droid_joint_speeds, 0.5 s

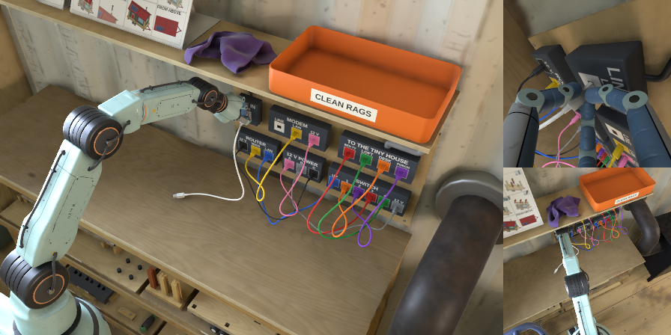R joints 9 29 73 2 27 45, 730 -112 289, 68 -10 -73, 39 -78 48, 8, tips 0 -16 146, 5 3 141, -12 8 146. Torso joints 283. Base. Camera -338 -801 1298, 61 38 -70, 52 -85 0

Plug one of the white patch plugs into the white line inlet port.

[0.00, 0.03, -0.04, 0.00, 0.02, 0.00, 1.00, 0.000, 0.007, -0.003, -0.008, -0.006, -0.004, 0.007, -0.002, -0.004, 0.000, 0.000, 0.000, 0.000]
